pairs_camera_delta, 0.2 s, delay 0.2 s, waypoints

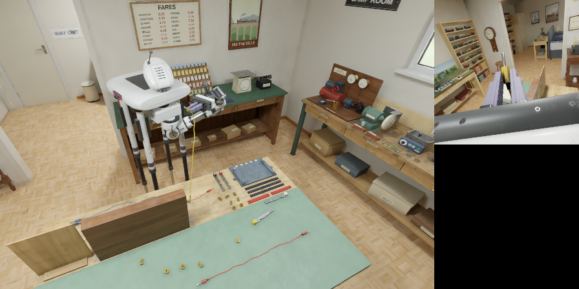R -127 -170 1084, -60 48 -64, -80 -36 48, 13. Base. Camera 1230, 0 -80 -60

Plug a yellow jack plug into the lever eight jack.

position x=-40 y=+51 z=+12 rotation rx=+4.1 ry=+1.6 rz=-2.8 grip=-13 | base forward=+0 left=+0 turn_left=+0.0
